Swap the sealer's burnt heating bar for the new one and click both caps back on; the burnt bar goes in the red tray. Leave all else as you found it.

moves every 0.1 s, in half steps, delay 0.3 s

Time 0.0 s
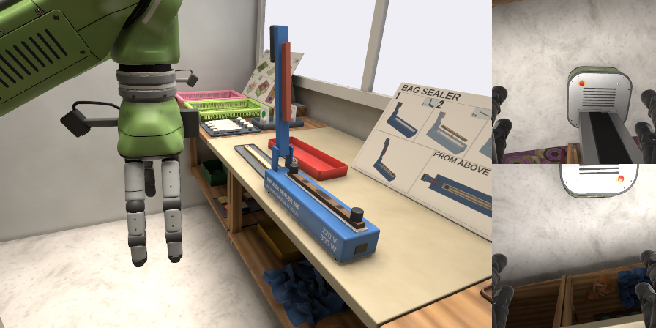C523 R476557332500600500479500598126t518426647i518574647m482574647r482426647e409522306 L454556414500600500521500402126t518574647i518426647m482426647r482574647e383521402

hold
R510500497500496500500t500506500i500494500m500494500r500506500
R527500490501488497500t500512500i500489500m500489500r500511500
R544498485501480497500t500511500i500489500m500489500r500511500
R553498480501476497500t500509499i500490499m500490499r500510499 L497498499
R557498476501474497500t500506500i500489500m500489500r500511500e542504511
R562500471502472495500t500505500i500489500m500489500r500511500
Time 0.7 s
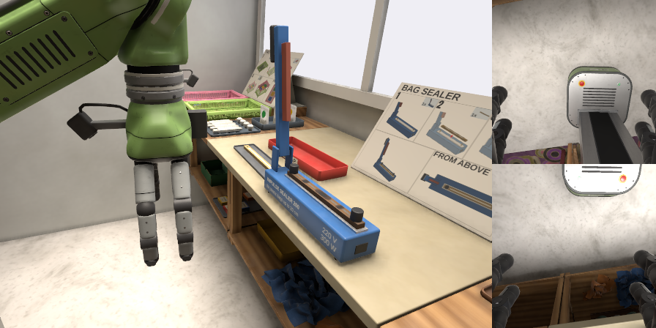C523 R480557331501600500473500596114t518435647i518565647m482565647r482435647e411522307 L454556414500600500521500402126t518574647i518426647m482426647r482574647e383521402

R564500467502470495500t500505500i500488500m500488500r500512500
R567498464502468495500t500507500i500489500m500489500r500511500
R568498458502468495500t500508500i500489500m500489500r500511500
R567498452503466494500t500508500i500488500m500488500r500512500
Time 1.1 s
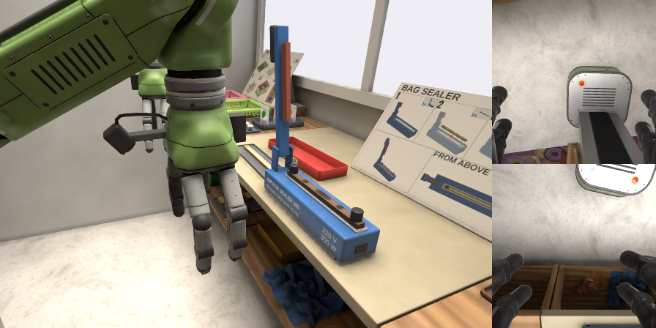C523 R493557326502600502455499589092t518444647i518552647m482552647r482448647e420522309 L454556414500600500521500402126t518574647i518426647m482426647r482574647e383521402

R565500449503466494500t500509500i500488500m500488500r500512500
R563500443503464494500t500509500i500488500m500488500r500512500
R561498440502464495500t500509500i500489500m500489500r500511500
R556498436502466495500t500511500i500495500m500495500r500505500
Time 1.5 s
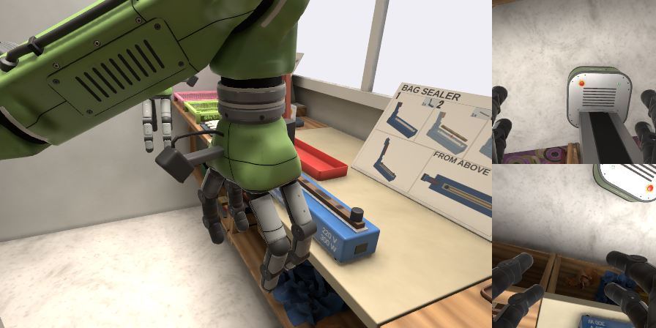C523 R507557317504600505435499576069t518453647i518538647m482538647r482462647e431521308 L454556414500600500521500402126t518574647i518426647m482426647r482574647e383521402

R551498434503466494500t500512500i500495500m500495500r500505500
R545498432504466495500t500508500i500499500m500499500r500501500e540478474
R538498432503468496500t500509498i500484496m500484496r500516496e539476472
R534500432503470496500t500503500i500499500m500499500r500501500e536480469
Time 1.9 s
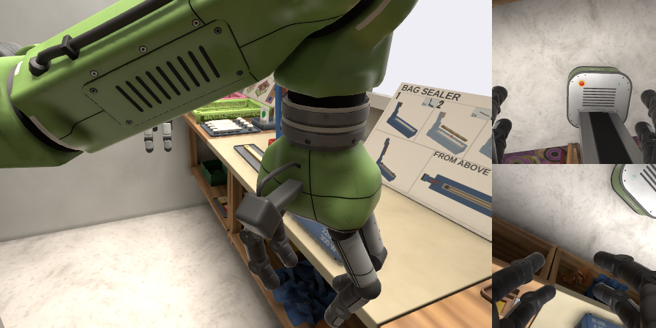C523 R518557306504600507420499560048t518464647i518528647m482528647r482472647e442518305 L454556414500600500521500402126t518574647i518426647m482426647r482574647e383521402

R527502433503472496500t500506499i500493498m500492498r500507498e533484468
R523498437503474496500t500500501i500506502m500506502r500494502e529480470 Le500502500
R516498441503476496500i500505501m500505501r500495501 L498500501
R513498448501478497500 L498500501
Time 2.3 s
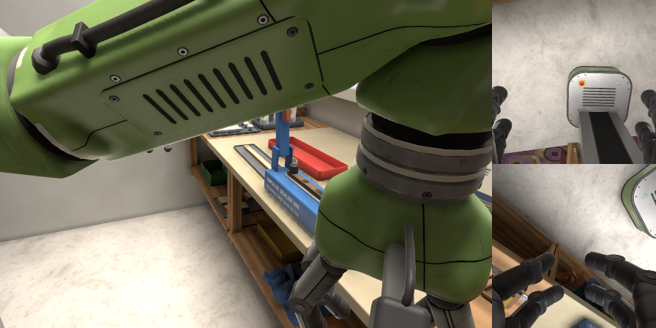C523 R528557290504599512407499537029t518475646i518520646m482520646r482480646e451513299 L454556414500600500521500402126t518574647i518426647m482426647r482574647e383520402

R507498462501486497500
R502496483499494498500
hold
hold
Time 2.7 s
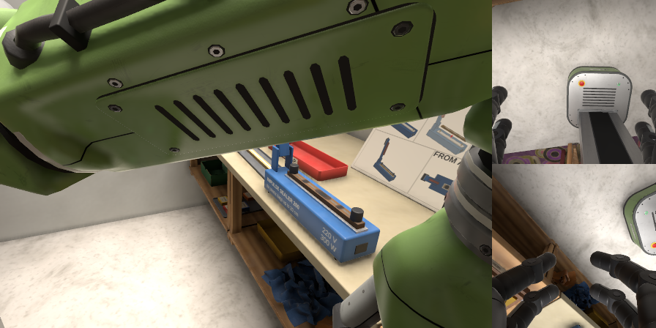C523 R532557278503599515402500520033t518475647i518525647m482524647r482475647e457509292 L454556414500600500521500402126t518574647i518426647m482426647r482574647e383521402

hold
hold
hold
R496498502
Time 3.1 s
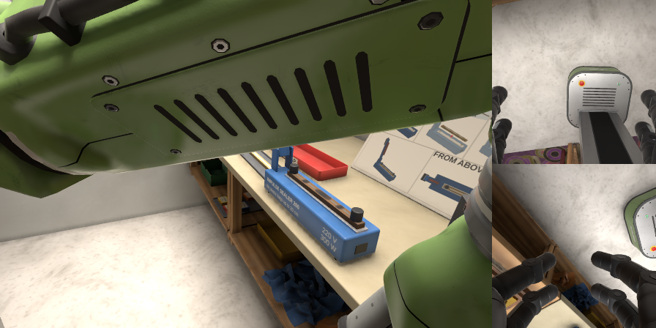C523 R532557277503599514402500519034t518475647i518525647m482525647r482475647e458508291 L454556414500600500521500402126t518574647i518426647m482426647r482574647e383521402

hold
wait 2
B501502500
B504509500
B508518500
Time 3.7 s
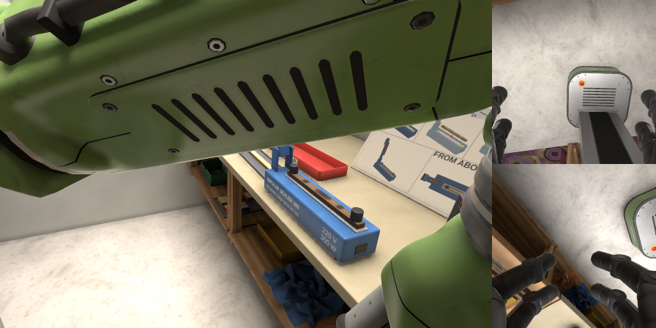C523 R532557277503599514402500519034t518475647i518525647m482525647r482475647e457509292 L454556414500600500521500402126t518574647i518426647m482426647r482574647e383521402

R498496508500500500500 B512527501
B515536501
B519544501
B521551501
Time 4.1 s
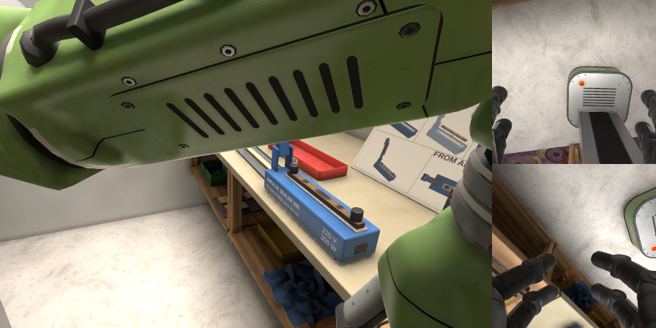C523 R533557281503599515402500519034t518475647i518525647m482525647r482475647e458509295 L455556418500600500521500402126t518574647i518426647m482426647r482574647e384521405

B524556502
B526560502
B527563502
B528566502
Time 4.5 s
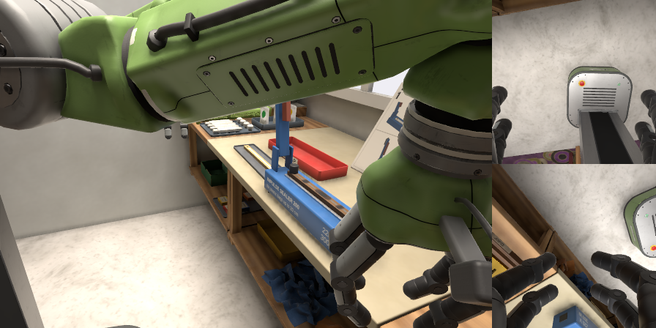C523 R537557304503599515402500519034t518475647i518525647m482525647r482475647e462509314 L459556440500600500522500402126t518574647i518426647m482426647r482574647e387521424

R498498501 B528566502
B528565502
B527563501
B526561501
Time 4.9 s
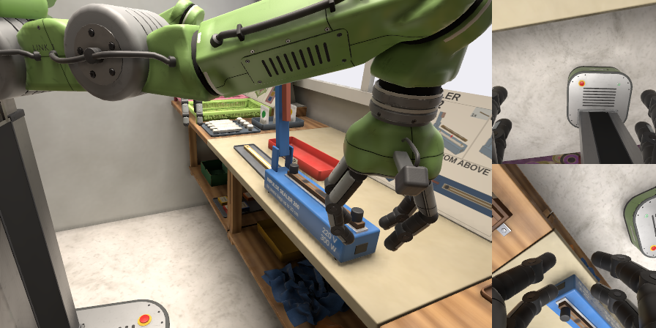C523 R542557329503599515402500519034t518475647i518525647m482525647r482475647e467509342 L463556464500600500522500402126t518574647i518426647m482426647r482574647e392521452

B524556501
B521550502
B519542501
B515535501
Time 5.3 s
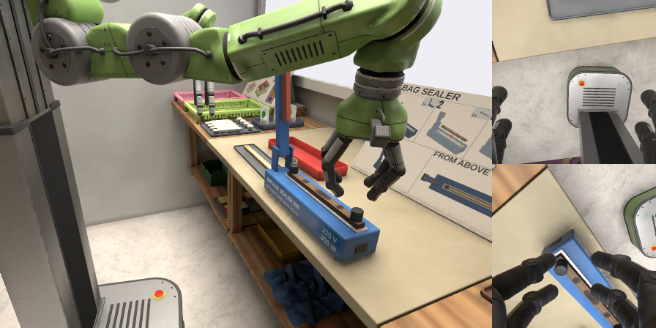C523 R548557361503599515402500518034t518475647i518525647m482525647r482475647e473509371 L469556497500600500523500403126t518574647i518426647m482426647r482574647e397521480

B512526501
B507518501
B504508500
hold
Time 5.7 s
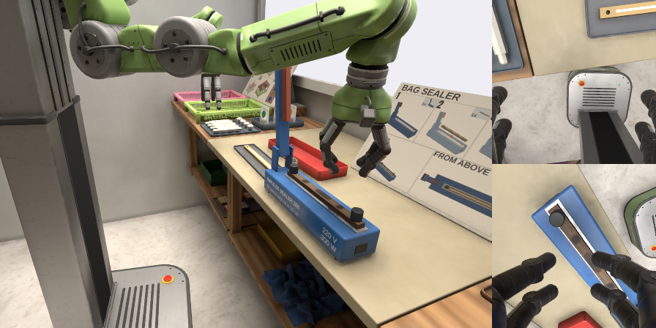C523 R552557380503599514402500518034t518475647i518525647m482525647r482475647e477509391 L472557516500600499523499403126t518574647i518426647m482426647r482574647e400521500

hold
hold
hold
hold
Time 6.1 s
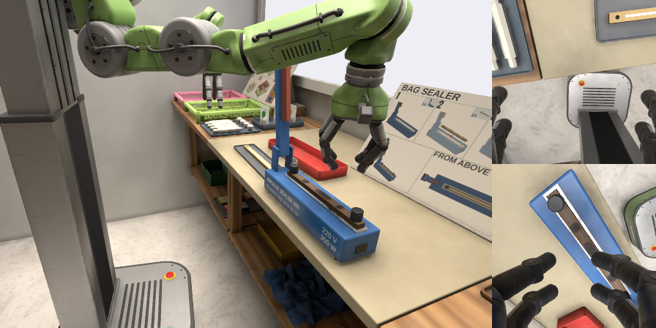C523 R552557383503599515402500518034t518475647i518525647m482525647r482475647e478509396 L472556519500600500523500403126t518574647i518426647m482426647r482574647e401521505

hold
hold
hold
hold
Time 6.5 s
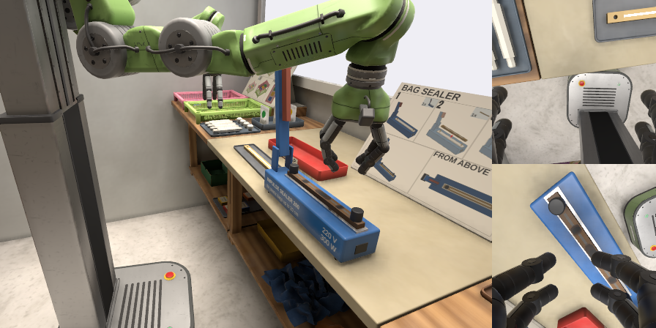C523 R552557383503599515402500518034t518475647i518525647m482525647r482475647e478509396 L473556518500600500523500403126t518574647i518426647m482426647r482574647e401521505

R500492484502488499500
R502484467506474499500
R505484450512458501500
R507492442514448501500
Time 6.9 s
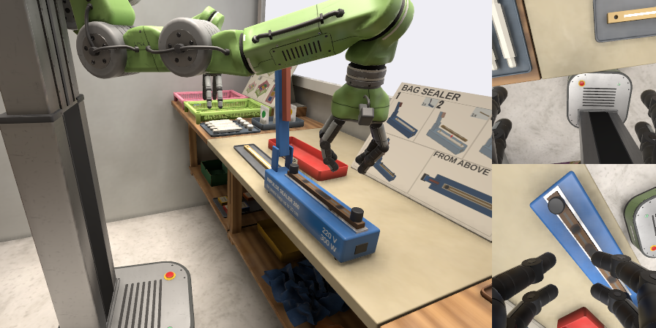C523 R552557383503599515402500518034t518475647i518525647m482525647r482475647e478509396 L473556518500600500523500403126t518574647i518426647m482426647r482574647e401521505

R508506439514446501500e547468452
R506516444512448501500
R503522460509462500500
R501516477504476500500
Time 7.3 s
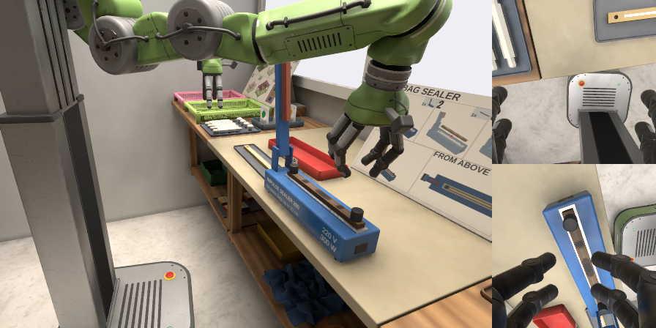C523 R554555373496597523401499485034t518475647i518525647m482525647r482475647e484501389 L473556518500600500523500403126t518574647i518426647m482426647r482574647e401521505

R497510490502488499500
R496500497499496498500
hold
hold
